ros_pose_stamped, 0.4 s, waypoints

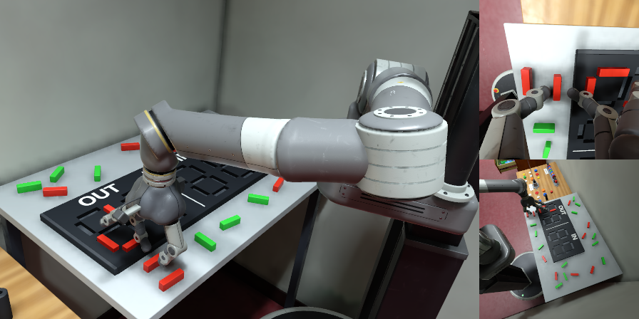R 449 270 842, 4 -2 -100, 93 -37 5, 31, tips 0 -29 176, 30 125 157, 0 25 178, -30 125 157. Camera 154 883 1439, 20 -86 -48, -95 -28 11
pose: {position: {x: 0.4495, y: 0.2697, z: 0.8419}, orientation: {x: 0.828, y: 0.560, z: 0.011, w: 0.020}}
gripper: {position: 0.0306}
thumb: {thumb_x: 0.0000, thumb_y: -0.0285, thumb_z: 0.1759}
index: {index_x: 0.0303, index_y: 0.1247, index_z: 0.1569}
middle: {middle_x: 0.0000, middle_y: 0.0254, middle_z: 0.1780}
ring: {ring_x: -0.0303, ring_y: 0.1247, ring_z: 0.1570}

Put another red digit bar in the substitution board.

pose: {position: {x: 0.4493, y: 0.2703, z: 0.8299}, orientation: {x: 0.827, y: 0.562, z: 0.013, w: 0.021}}
gripper: {position: 0.0172}
thumb: {thumb_x: 0.0000, thumb_y: -0.0211, thumb_z: 0.1758}
index: {index_x: 0.0303, index_y: 0.1248, index_z: 0.1573}
middle: {middle_x: 0.0000, middle_y: 0.0181, middle_z: 0.1779}
ring: {ring_x: -0.0303, ring_y: 0.1248, ring_z: 0.1573}
